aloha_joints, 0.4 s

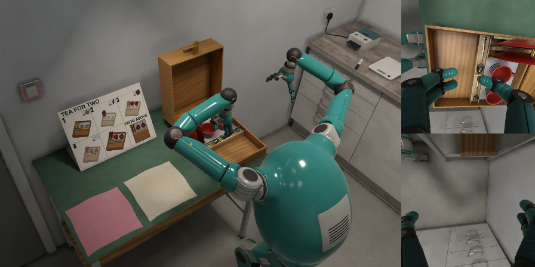R joints 84 91 -28 103 98 -107 36, 485 -380 208, 12 1 -99, 99 0 12, 126, tips 0 -91 135, 12 89 136, -12 90 136. L joints 122 55 -63 114 -78 100 90, 434 67 191, 11 0 -99, 99 4 11, 34, tips 0 26 138, 12 -25 139, -12 -25 139. Torso joints 381. Base. Camera -502 963 1446, 55 -46 -70, -60 -80 5
[2.121, 0.959, -1.099, 1.992, -1.360, 1.746, 1.576, 0.27, 0.000, 0.026, 0.138, 0.012, -0.025, 0.139, -0.012, -0.025, 0.139, 1.459, 1.593, -0.496, 1.793, 1.717, -1.867, 0.632, 1.00, 0.000, -0.091, 0.135, 0.012, 0.089, 0.136, -0.012, 0.090, 0.136, 0.381, 0.000, 0.000, 0.000]

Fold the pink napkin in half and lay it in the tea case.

[2.121, 0.959, -1.099, 1.992, -1.360, 1.746, 1.576, 1.00, 0.000, 0.074, 0.146, 0.012, -0.072, 0.147, -0.012, -0.072, 0.147, 1.458, 1.594, -0.496, 1.794, 1.717, -1.867, 0.632, 1.00, 0.000, -0.092, 0.134, 0.012, 0.090, 0.136, -0.012, 0.090, 0.136, 0.381, 0.000, 0.000, 0.000]
